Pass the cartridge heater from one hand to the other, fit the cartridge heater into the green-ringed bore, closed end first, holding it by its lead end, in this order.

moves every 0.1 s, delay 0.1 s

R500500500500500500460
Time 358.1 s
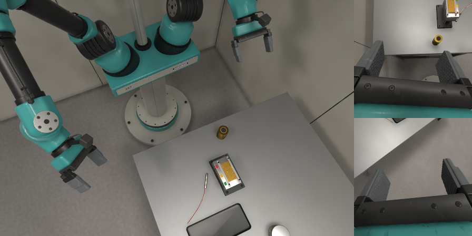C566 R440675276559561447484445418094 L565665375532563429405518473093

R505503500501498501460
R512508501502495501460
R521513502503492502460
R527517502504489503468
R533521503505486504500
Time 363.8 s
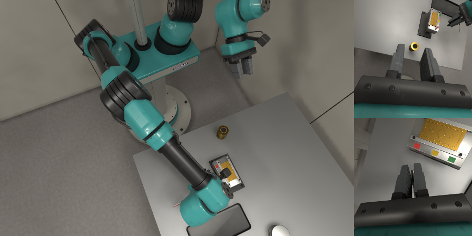C566 R528720286527574562580518443008 L553669356527567431414484452025

R503483502511513508500 L482506473497491513500
R504483503511513508500 L483505473497490514500
R504484503511513508500 L483506473496490514500
R504485502510513508500 L483505474496490514500
R503485502510513509500 L482505473497490514500
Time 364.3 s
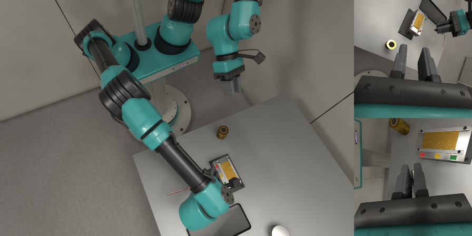C566 R530711287532566568560541431008 L544672341522568430431460439022

R503485503510513508500 L482505474497491514500
R503485503511513508500 L482506473496491514500
R504485502511513508500 L483506473496490513500
R504485502510512508500 L483506473497490513500
R504485502510513508500 L483505473497490514500
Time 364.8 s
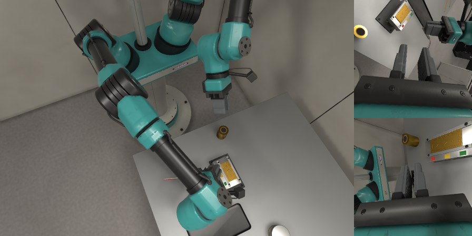C566 R532702288539558571534563430008 L535675326517569429457441432022

R504485502510513508500 L482505473496490514500
R504485502511513508500 L482505473496491514500
R504485503511513508500 L483505473496491514500
R503486502510513508500 L483505473497490513500
R503486501509512508500 L483505476497491512500
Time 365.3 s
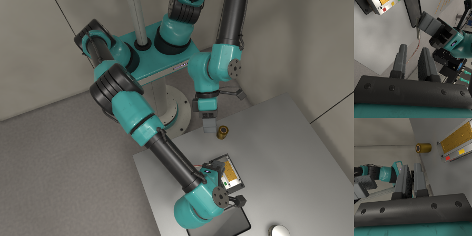C566 R534694290548552571506579439008 L526678311512568427487428431022

R503488501508510507500 L486504479497492511500
R503491502506507505500 L490503484497494508500
R501494501505505503500 L492502488498496506500
R501496500503503501500 L496500494
L499501498
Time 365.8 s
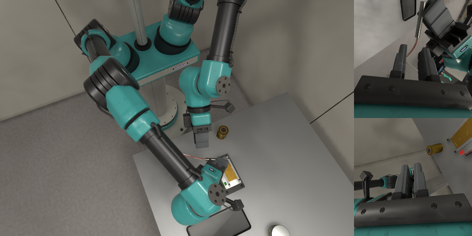C566 R535689290554548569487586451008 L519680300510566425510425435022

L500500500500500500500
hold
hold
L502506492
L504511485500499500500
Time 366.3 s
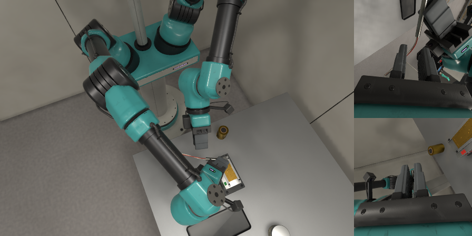C566 R535688290555548569486586451008 L519680300510566425510425435022

L505513481
L504512482500499501500
L504510484
L503507489500499500500
L501504494
